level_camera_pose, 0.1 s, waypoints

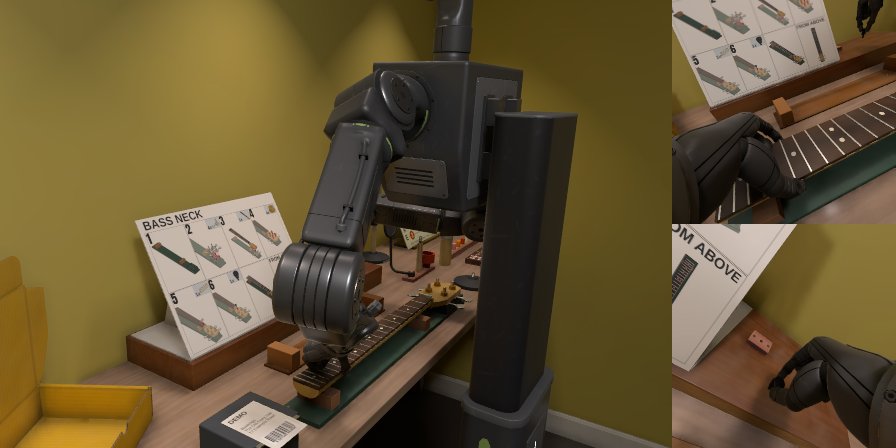R -1 455 1393, -1 100 1, -75 -1 66, 5, tips 13 28 104, 14 52 105, 6 37 53, -8 34 48, -18 34 44. L 5 520 940, 25 90 37, 84 -1 -55, 34, tips 12 -8 105, 13 -71 105, 5 -38 53, -8 -36 47, -18 -35 43. Base. Camera 525, 1 24 97, 100 -3 0
R500614598499600501425499566005t500500500i500500500m500500500r500500500l500500500 L501630485525590537584499445034t500500500i500500500m500500500r500500500l500500500 B500500500

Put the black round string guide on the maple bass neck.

R531616593500600500421500561000t500512496i501489496 L501630485524590537584500445019t501486499i501514499l501501501
